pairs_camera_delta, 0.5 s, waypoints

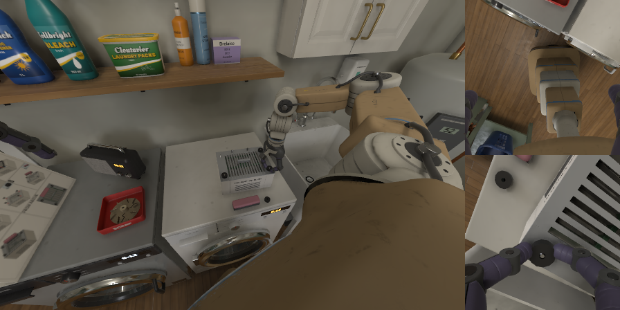R 163 57 688, 0 72 70, -67 -52 53, 17, tips 0 -17 144, 0 17 145. L -340 30 198, 0 72 69, 71 -49 51, 126, tips 0 75 146, 0 -74 147. Base. Head -45 44. Camera 646, 0 -72 -70

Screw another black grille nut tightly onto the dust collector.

R: position x=+2 y=-3 z=+1 rotation rx=+0.2 ry=+0.2 rz=+0.0 grip=-1 thumb thumb_x=+0 thumb_y=-2 thumb_z=+0 index index_x=+0 index_y=+2 index_z=+0 | L: position x=+1 y=+0 z=+0 | base forward=+0 left=-1 turn_left=+0.0
